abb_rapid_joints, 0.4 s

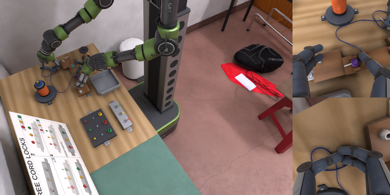R joints 4 1 70 -17 -34 -154, 507 -267 0, 0 0 -100, -95 32 0, 0, tips 0 -5 129, 12 3 131, -12 4 131. L joints -40 -9 80 48 -30 56, 432 -70 51, 69 -18 -70, -35 -93 -11, 80, tips 0 49 146, 12 -48 146, -12 -48 146. Torso joints 799. Base. Camera 567 781 1018, -33 -45 -83, -81 58 0
T_ROB_R: MoveAbsJ [3.8,1.2,70.5,-17.4,-33.6,-153.6], vmax, fine, tool0;
T_ROB_R: g_MoveTo 0.0;
T_ROB_R: Set_thumb [0.0,-5.3,129.2];
T_ROB_R: Set_index [11.5,3.0,131.1];
T_ROB_R: Set_middle [-11.5,3.6,131.5];
T_ROB_L: MoveAbsJ [-39.7,-9.0,79.6,47.9,-30.5,56.1], vmax, fine, tool0;
T_ROB_L: g_MoveTo 79.8;
T_ROB_L: Set_thumb [0.0,49.2,145.6];
T_ROB_L: Set_index [11.5,-47.7,146.4];
T_ROB_L: Set_middle [-11.5,-47.6,146.5];
Set_torso [799.1];
Set_base [0.0,0.0,0.0];

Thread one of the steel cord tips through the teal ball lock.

T_ROB_R: MoveAbsJ [3.6,0.6,72.0,-17.6,-34.3,-153.5], vmax, fine, tool0;
T_ROB_R: Set_thumb [0.0,-1.1,127.4];
T_ROB_R: Set_index [11.5,0.4,129.4];
T_ROB_R: Set_middle [-11.5,0.9,129.6];
T_ROB_L: MoveAbsJ [-39.8,-8.9,79.4,47.3,-30.4,56.5], vmax, fine, tool0;
T_ROB_L: g_MoveTo 80.4;
T_ROB_L: Set_thumb [0.0,49.1,145.8];
T_ROB_L: Set_index [11.5,-48.0,146.2];
T_ROB_L: Set_middle [-11.5,-47.4,146.5];
Set_base [0.1,0.1,0.0];
